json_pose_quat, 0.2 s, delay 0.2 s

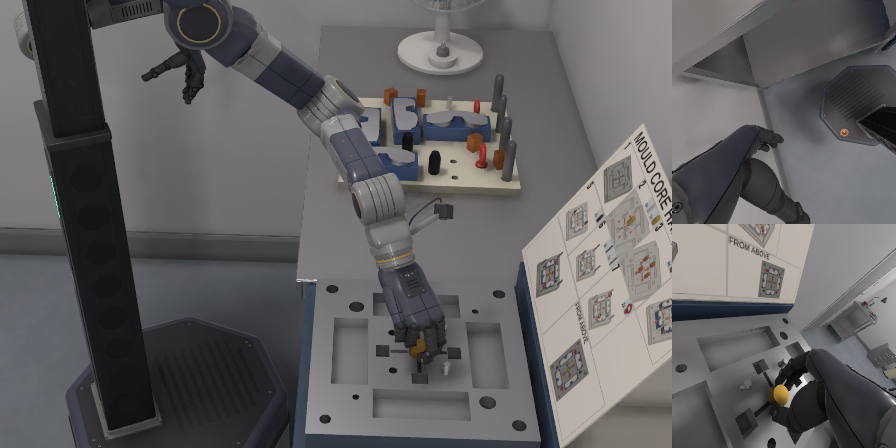R 272 -651 66, 0 -1 -100, 9 -100 1, 24, tips 15 26 124, 24 66 126, 6 66 125, -11 43 56, -22 42 51. L 116 257 63, -67 14 -73, -75 -9 66, 96, tips 15 12 123, 21 -106 124, 4 -106 125, -13 -107 122, -28 -104 102. Base. Camera -243 -1524 1087, 31 72 -62, 92 -39 1
{"right": {"position": [0.272, -0.651, 0.066], "rotation": [0.004, 0.999, 0.045, 0.000], "gripper": 0.024, "thumb": [0.015, 0.026, 0.124], "index": [0.024, 0.066, 0.126], "middle": [0.006, 0.066, 0.125], "ring": [-0.011, 0.043, 0.056], "little": [-0.022, 0.042, 0.051]}, "left": {"position": [0.116, 0.257, 0.063], "rotation": [0.195, 0.671, -0.645, -0.309], "gripper": 0.096, "thumb": [0.015, 0.012, 0.123], "index": [0.021, -0.106, 0.124], "middle": [0.004, -0.106, 0.125], "ring": [-0.013, -0.107, 0.122], "little": [-0.028, -0.104, 0.102]}, "base": [0.000, 0.000, 0.000]}

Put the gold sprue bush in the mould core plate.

{"right": {"position": [0.276, -0.646, 0.087], "rotation": [0.002, 0.999, 0.052, -0.001], "gripper": 0.038, "thumb": [0.015, 0.020, 0.124], "index": [0.024, 0.074, 0.126], "middle": [0.006, 0.073, 0.125], "ring": [-0.010, 0.041, 0.059], "little": [-0.022, 0.040, 0.053]}}
